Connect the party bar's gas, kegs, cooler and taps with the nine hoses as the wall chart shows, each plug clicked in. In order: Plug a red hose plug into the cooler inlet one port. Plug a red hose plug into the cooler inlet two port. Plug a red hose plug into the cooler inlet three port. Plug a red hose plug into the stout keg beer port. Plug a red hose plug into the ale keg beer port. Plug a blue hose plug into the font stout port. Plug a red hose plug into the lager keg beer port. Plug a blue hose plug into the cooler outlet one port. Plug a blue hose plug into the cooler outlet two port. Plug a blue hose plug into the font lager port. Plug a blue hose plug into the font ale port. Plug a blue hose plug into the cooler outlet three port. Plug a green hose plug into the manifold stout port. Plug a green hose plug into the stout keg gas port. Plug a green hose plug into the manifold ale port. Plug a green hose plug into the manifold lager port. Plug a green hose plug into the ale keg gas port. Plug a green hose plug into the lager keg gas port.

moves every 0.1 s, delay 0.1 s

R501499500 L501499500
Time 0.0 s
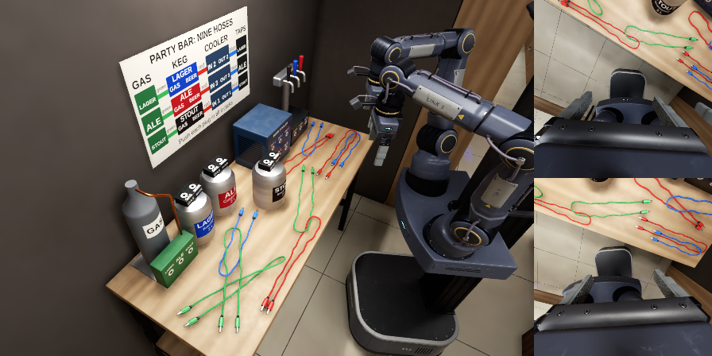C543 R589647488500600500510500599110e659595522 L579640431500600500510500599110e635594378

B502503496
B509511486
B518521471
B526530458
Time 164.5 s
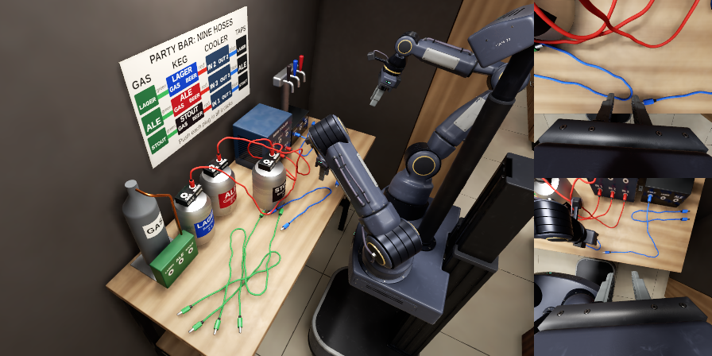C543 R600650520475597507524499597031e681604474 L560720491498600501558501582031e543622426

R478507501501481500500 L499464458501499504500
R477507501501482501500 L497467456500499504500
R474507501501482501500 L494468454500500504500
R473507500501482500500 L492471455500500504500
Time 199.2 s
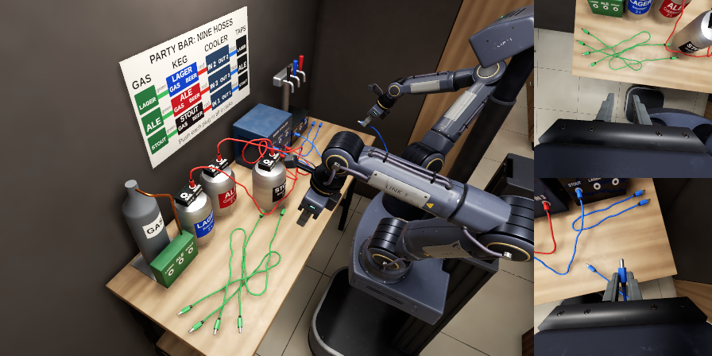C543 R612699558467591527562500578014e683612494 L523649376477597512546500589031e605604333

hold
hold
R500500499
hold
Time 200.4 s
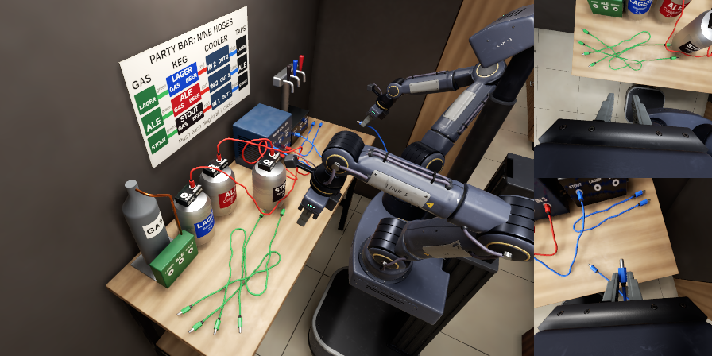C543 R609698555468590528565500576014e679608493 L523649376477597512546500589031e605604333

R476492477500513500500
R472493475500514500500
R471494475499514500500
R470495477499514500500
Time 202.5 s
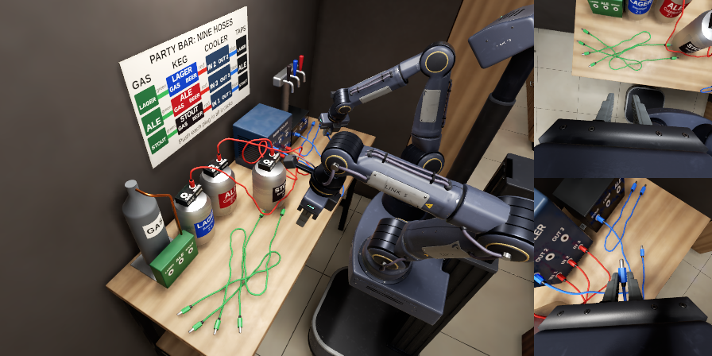C543 R564694530492591542598500519014e628594484 L523649375477597512546500589031e605604333

R478509500499486500500
R475512500499483500500
R474513500499482500500
R475512499499482500500
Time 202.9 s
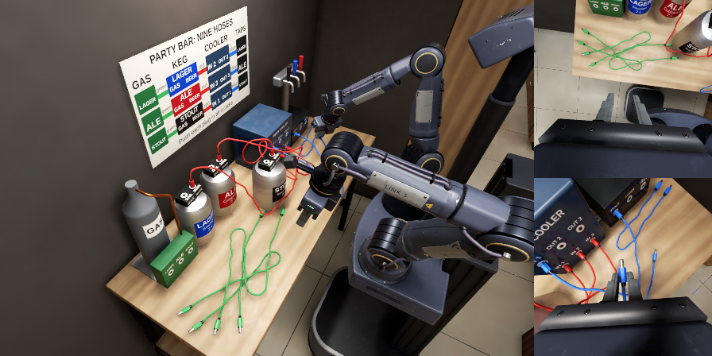C543 R554699530483591537591500541014e619596487 L523649375477597512546500589031e605604333

R476512498499481500500
R476512497499481500500
R478512496499482500500
R478511495500482500500
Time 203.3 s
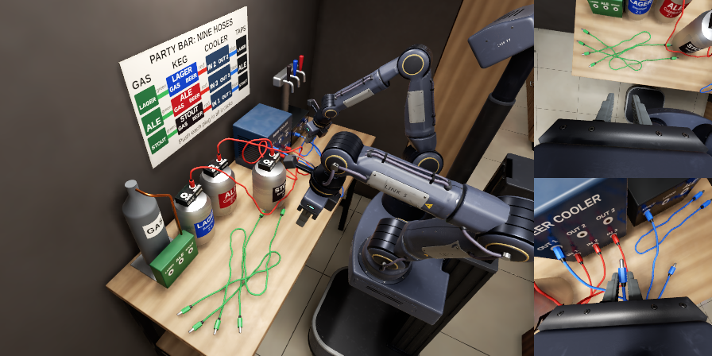C543 R543704529475592530576500565014e612599492 L523649375477597512546500589031e605604333

R479509495500482500500
R479506497500483500500
R480504500500485500500
R482502504500491500500
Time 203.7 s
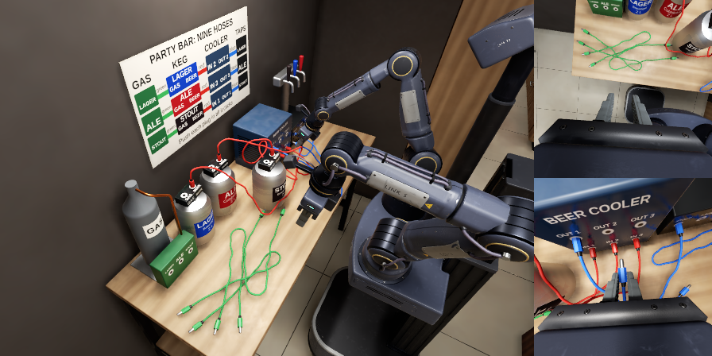C543 R533708528468592523557500582014e608603498 L523649375477597512546500589031e605604333

R485500506500496500500
R492500504
hold
hold
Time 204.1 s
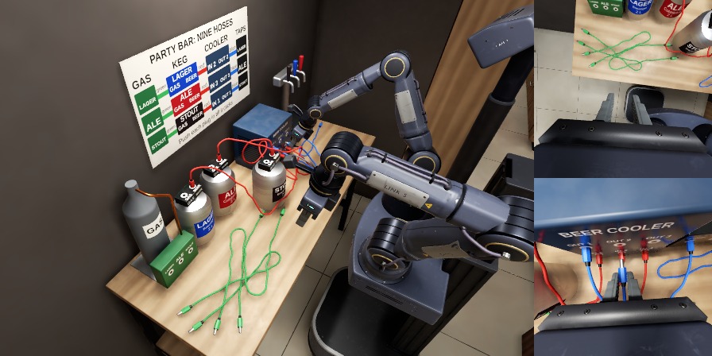C543 R528709529467592521552499585014e606605500 L523649376477597512546500589031e605604333

R501498500
hold
hold
hold
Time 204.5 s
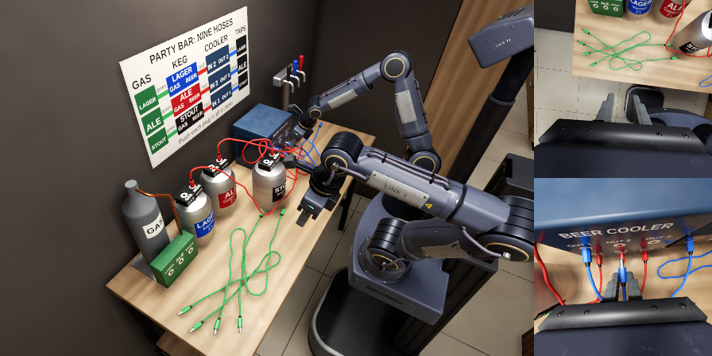C543 R528709530467592521552499585014e606605500 L523649376477597512546500589031e605604333

R500499500
R498499501
R496500502500500501500
R495500503
R496499502501499501500
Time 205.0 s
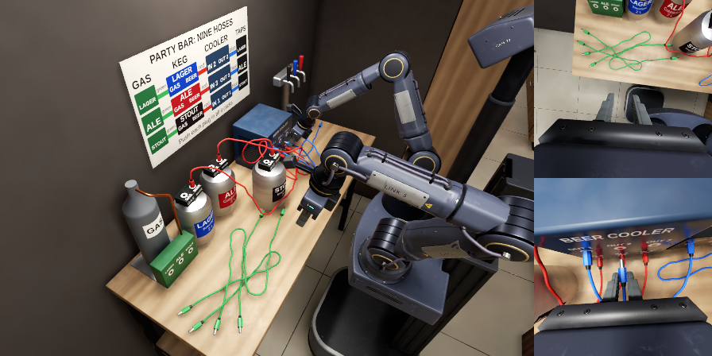C543 R526709530466592521552500585014e605606500 L523649375477597512546500589031e605604333

R496499502
R496499503501500501500
R495499503
R496499502
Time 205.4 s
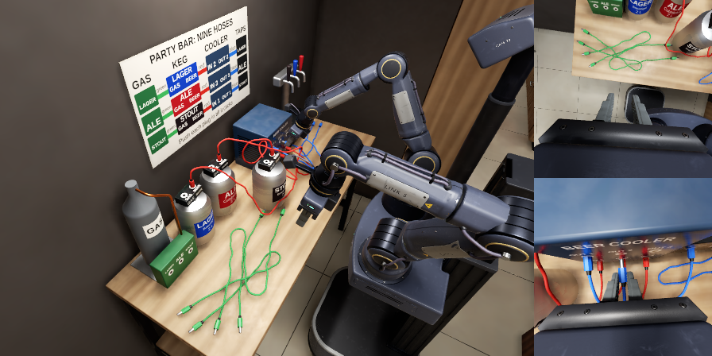C543 R524709532465591522552499585014e604607501 L523649376477597512546500589031e605604333

R496499502
R496499503
R496499503
R497499503
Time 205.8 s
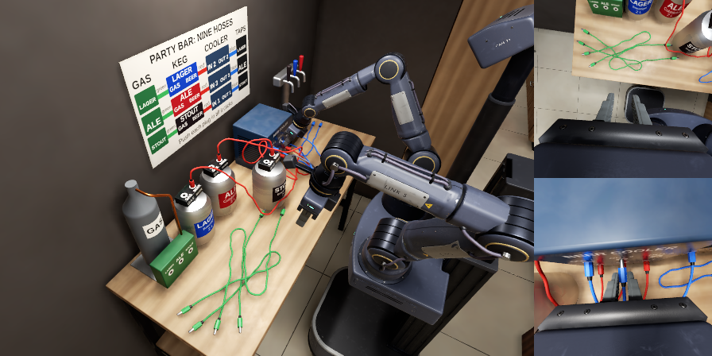C543 R522709533466591522552499585014e602608501 L523649376477597512546500589031e605604333

R496498503
R495498503
R494498504
R494499504
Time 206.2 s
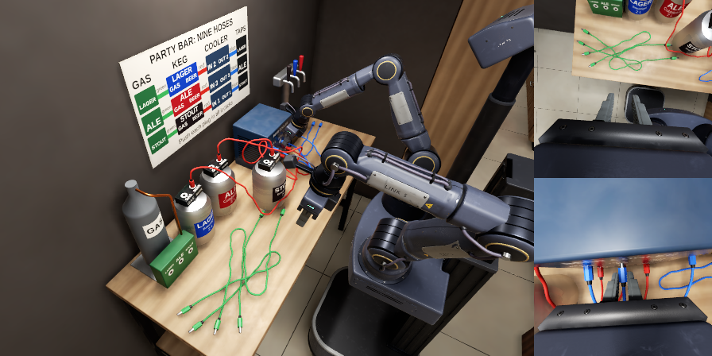C543 R520709534466592521552499585014e601609502 L523649375477597512546500589031e605604333

R494499504
R492499505
R491499506
hold
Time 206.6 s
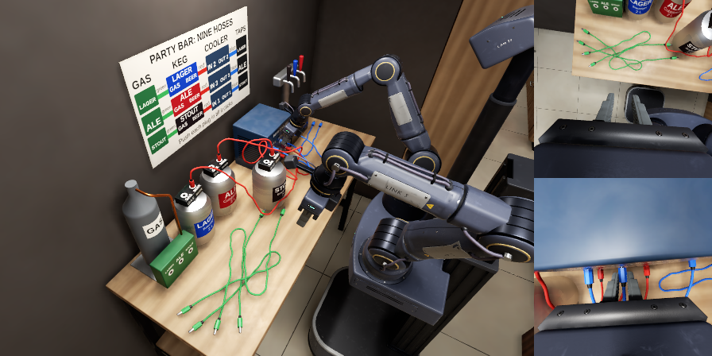C543 R519709535467592521552499585014e599610503 L523649375477597512546500589031e605604333

hold
hold
R498500502
R500500500
R502499499
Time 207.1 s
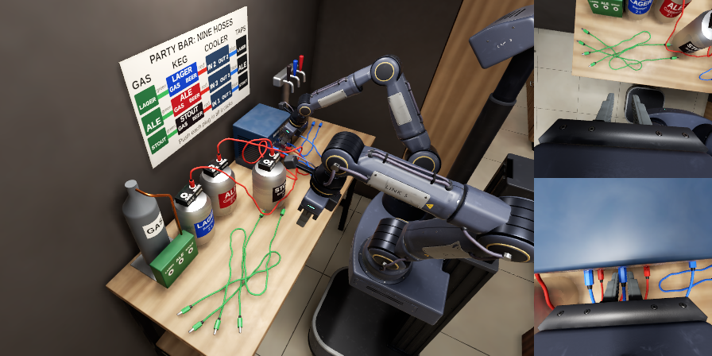C543 R519709535466592521552499586014e599610503 L523649375477597512546500589031e605604333

R502499498
hold
R502499498
hold
hold
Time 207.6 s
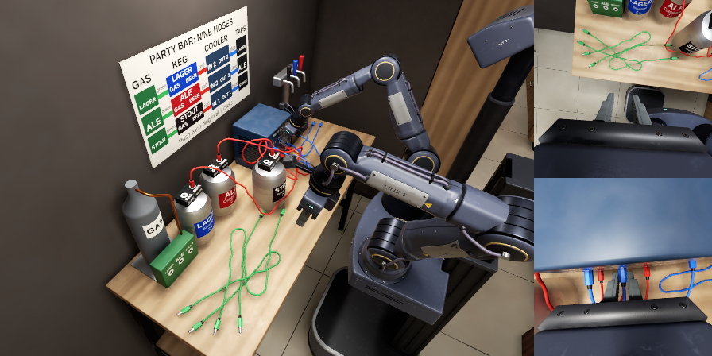C543 R519709535465591522552499585014e600610502 L523649376477597512546500589031e605604333

R501499499
hold
hold
hold
R501499500
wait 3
R501499500500500500517
hold
hold
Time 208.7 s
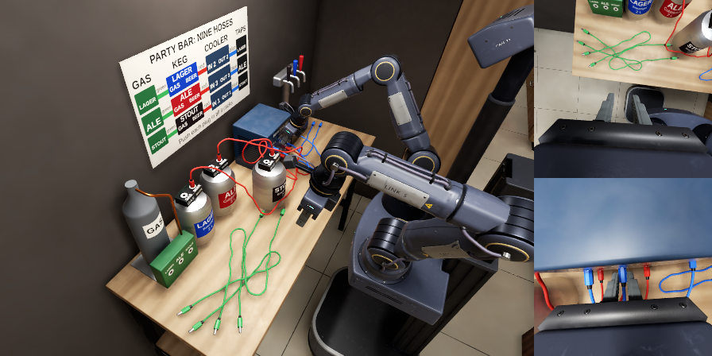C543 R519709535466591522552499586016e600610502 L523649375477597512546500589031e605604333

hold
hold
hold
R505490496
R510480494
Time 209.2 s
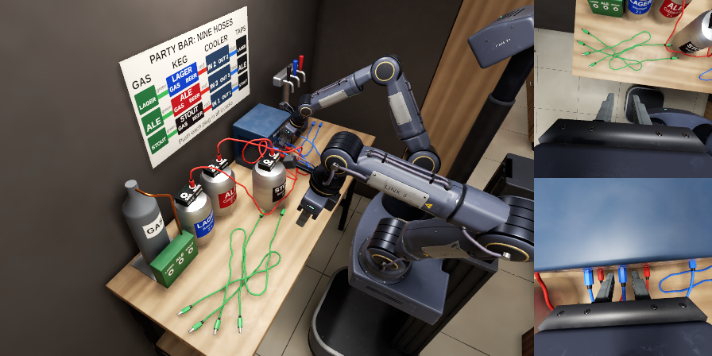C543 R519709535466591522552499585031e601609502 L523649376477597512546500589031e605604333

R514471492500501501500
R516469493500503501500
R524469498500510500500
R533472503500516500500
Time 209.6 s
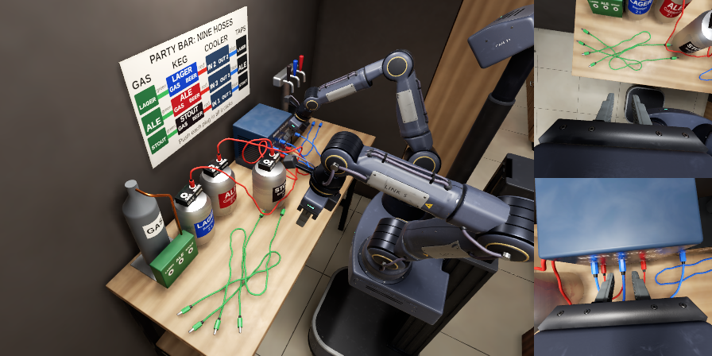C543 R524698532465591522554500584031e608604499 L523649375477597512546500589031e605604333

R541479508501518500500
R546487511501519500500
R547497514501519500500
R547504515501520500500
